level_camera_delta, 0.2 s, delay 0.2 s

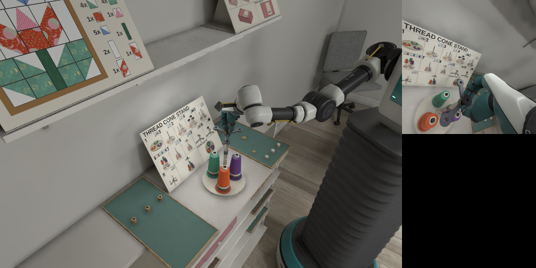R 115 632 870, 0 100 0, -33 -1 94, 23, tips 15 27 125, 24 65 126, 6 65 126, -10 43 56, -22 42 51. Base. Camera 941, 1 61 80, 100 -1 0

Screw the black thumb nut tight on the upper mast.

R500501499500423499509t500495500i500504500m500504500r500500501l501499501 B500500500
